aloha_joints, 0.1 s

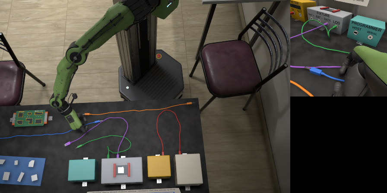R joints -44 54 35 51 96, 86 -623 3, 24 36 -90, 82 -57 -1, 12, tips 17 28 106, 17 66 108, 6 44 74, -10 40 66. Torso joints 747. Base. Camera 630 -715 1471, -26 27 -93, 75 67 -2
[-0.774, 0.938, 0.609, 0.893, 1.667, 0.12, 0.017, 0.028, 0.106, 0.017, 0.066, 0.108, 0.006, 0.044, 0.074, -0.010, 0.040, 0.066, 0.747, 0.000, 0.000, 0.000]

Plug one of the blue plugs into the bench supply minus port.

[-0.763, 0.929, 0.608, 0.869, 1.658, 0.12, 0.017, 0.028, 0.106, 0.017, 0.066, 0.108, 0.006, 0.044, 0.074, -0.010, 0.041, 0.066, 0.746, 0.000, 0.000, 0.000]
